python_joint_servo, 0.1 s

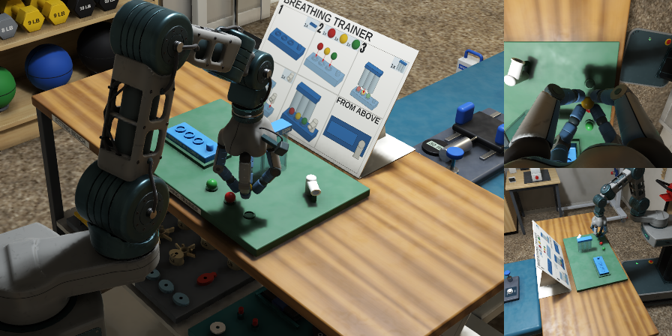R joints 13 -34 11 117 0 52 -122, 535 83 87, 1 0 -100, -80 60 0, 19, tips 0 -20 156, 19 0 157, 0 19 157, -19 0 157. Torso joints 534. Camera -203 -1054 1035, 46 69 -56, 84 -54 2
arm.servo_j([0.228, -0.596, 0.194, 2.039, -0.001, 0.902, -2.133])
arm.gripper.move(0.019)
arm.move_thumb(0.000, -0.020, 0.156)
arm.move_index(0.019, 0.000, 0.157)
arm.move_middle(0.000, 0.019, 0.157)
arm.move_ring(-0.019, 0.000, 0.157)
torso.move(0.534)

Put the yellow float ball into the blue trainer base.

arm.servo_j([0.140, -0.589, 0.193, 1.919, -0.001, 1.027, -2.052])
arm.gripper.move(0.005)
arm.move_thumb(0.000, -0.018, 0.155)
arm.move_index(0.013, 0.000, 0.154)
arm.move_middle(0.000, 0.013, 0.154)
arm.move_ring(-0.013, 0.000, 0.154)
